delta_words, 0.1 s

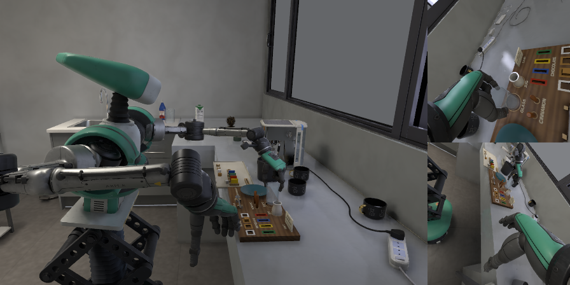R -9 354 511, 0 100 0, 45 0 89, 96, tips 15 -12 123, 21 106 124, 4 106 125, -13 107 122, -28 104 102. L 241 445 1023, 0 100 0, -75 0 67, 31, tips 15 -15 124, 15 -77 125, 6 -45 63, -10 -42 56, -22 -42 51. Base. Camera 1395, 0 25 97, 100 -1 0

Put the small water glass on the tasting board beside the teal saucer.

R right 0t500500500i500500500r500500500 L down 4 tipnear 1 close 15t501485498i502515498m500500500r500500500l501500500 B500500500
